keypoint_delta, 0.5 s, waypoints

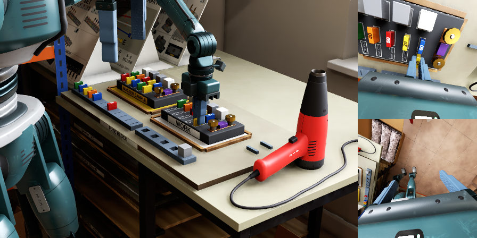R -76 242 844, 0 100 0, -26 0 -96, 110. L 61 643 1490, -1 100 0, 58 1 -81, 8. Base. Camera 1491, 0 40 92, 100 -1 0

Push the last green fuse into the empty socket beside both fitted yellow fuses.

R500500500 L500494501508499486491499510 B500500500
